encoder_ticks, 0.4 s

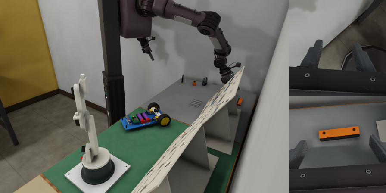R joints 71 43 -108 66 -54 -39 -6, 568 -444 71, 28 -55 -79, -86 -50 5, 110. L joints 48 88 -106 141 -7 -48 -99, 302 237 145, 46 -7 -89, -25 -97 -6, 53. Torso joints 837. Base. Camera -366 -1146 546, 35 82 -45, 92 -40 0
2850,2539,815,2804,1433,1603,1977,110,2592,3054,845,3652,1972,1497,925,53,837,0,0,2048

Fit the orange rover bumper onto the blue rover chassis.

2824,2530,819,2781,1463,1578,2010,110,2592,3054,846,3652,1971,1498,926,53,837,0,0,2048
